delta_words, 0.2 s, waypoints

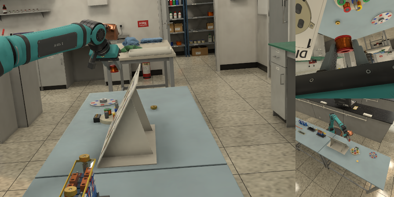R -155 228 1568, 25 68 69, -94 0 34, 34. Base. Camera 488, -2 23 97, 100 8 0

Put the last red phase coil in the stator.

R left 44 down 90 away 65 cw 15 close 34 B500500500
